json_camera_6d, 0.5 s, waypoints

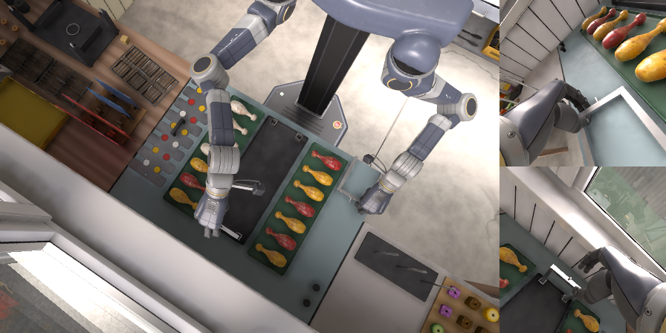R -88 156 902, 1 32 95, -36 88 -30, 38, tips 15 21 124, 23 74 125, 5 74 125, -10 40 66, -22 39 59. L 399 129 1117, 0 22 98, 52 -83 19, 10, tips 15 -32 124, 24 -57 126, 6 -57 126, -10 -40 66, -22 -39 59. Base. Camera 1135, 0 -22 -98
{"right": {"position": [-0.088, 0.156, 0.902], "rotation": [0.932, 0.341, -0.125, -0.363, 0.883, -0.299], "gripper": 0.038, "thumb": [0.015, 0.021, 0.124], "index": [0.023, 0.074, 0.125], "middle": [0.005, 0.074, 0.125], "ring": [-0.010, 0.040, 0.066], "little": [-0.022, 0.039, 0.059]}, "left": {"position": [0.399, 0.129, 1.117], "rotation": [-0.851, -0.512, 0.114, 0.525, -0.830, 0.187], "gripper": 0.010, "thumb": [0.015, -0.032, 0.124], "index": [0.024, -0.057, 0.126], "middle": [0.006, -0.057, 0.126], "ring": [-0.010, -0.040, 0.066], "little": [-0.022, -0.039, 0.059]}, "base": [0.000, 0.000, 0.000]}

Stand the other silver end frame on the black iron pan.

{"right": {"position": [-0.045, 0.054, 0.846], "rotation": [0.969, 0.237, -0.065, -0.246, 0.941, -0.232], "gripper": 0.038, "thumb": [0.016, 0.020, 0.124], "index": [0.023, 0.074, 0.125], "middle": [0.006, 0.073, 0.125], "ring": [-0.010, 0.040, 0.066], "little": [-0.021, 0.039, 0.059]}, "left": {"position": [0.399, 0.128, 1.119], "rotation": [-0.855, -0.506, 0.115, 0.519, -0.836, 0.180], "gripper": 0.000, "thumb": [0.024, -0.085, 0.086], "index": [0.017, -0.028, 0.109], "middle": [0.004, -0.029, 0.107], "ring": [-0.010, -0.040, 0.063], "little": [-0.021, -0.039, 0.057]}, "base": [0.000, 0.000, 0.000]}
